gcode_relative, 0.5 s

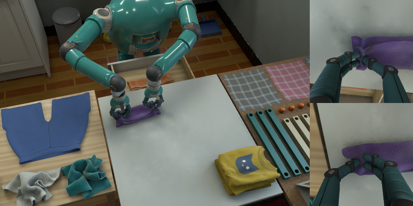R 603 -249 811, -1 0 -100, -9 100 0, 6, tips 0 -11 143, 12 12 145, -12 11 144. L 584 -82 810, -1 0 -100, 8 -100 0, 3, tips 0 11 143, 12 -10 145, -12 -10 145. Base. Camera 1442 -349 1993, -58 19 -79, 28 96 2

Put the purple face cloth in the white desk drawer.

T1 G91 G1 X-10.8 Y10.3 Z38.0 A0.0 B0.0 C-0.8 S0.0
T1 M100 (thumb) 0.0 1.0 0.0
T1 M100 (index) 0.0 -1.4 0.2
T2 G91 G1 X-7.1 Y11.7 Z38.4 A0.1 B0.3 C-0.9 S0.0
